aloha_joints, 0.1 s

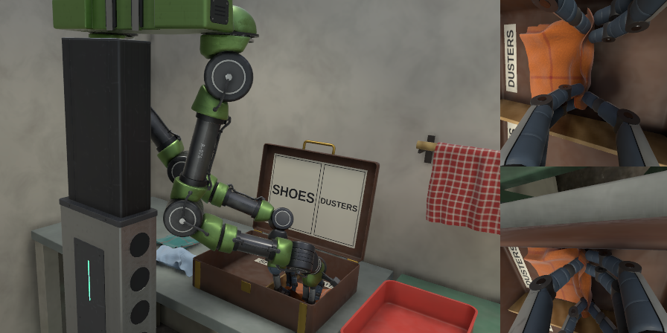R joints 51 -22 98 57 -50 101, 351 -390 823, 28 1 -96, -96 0 -28, 0, tips 0 -8 146, 12 11 146, -12 7 148. L joints -59 31 40 27 -77 44, 352 -292 823, 26 -24 -93, -96 0 -27, 0, tips 0 7 143, 12 -8 147, -12 -12 145. Torso joints 758. Base. Camera -784 -904 1532, 80 56 -23, 58 -81 5
[-1.024, 0.543, 0.697, 0.479, -1.338, 0.769, 0.00, 0.000, 0.007, 0.143, 0.012, -0.008, 0.147, -0.012, -0.012, 0.145, 0.884, -0.375, 1.706, 0.999, -0.881, 1.769, 0.00, 0.000, -0.008, 0.146, 0.012, 0.011, 0.146, -0.012, 0.007, 0.148, 0.758, 0.000, 0.000, 0.000]

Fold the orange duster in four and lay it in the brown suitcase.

[-1.033, 0.533, 0.705, 0.481, -1.332, 0.774, 0.00, 0.000, -0.002, 0.140, 0.012, 0.003, 0.142, -0.012, -0.006, 0.143, 0.907, -0.381, 1.698, 1.012, -0.892, 1.739, 0.00, 0.000, 0.007, 0.139, 0.012, 0.004, 0.143, -0.012, -0.008, 0.141, 0.758, 0.000, 0.000, 0.000]
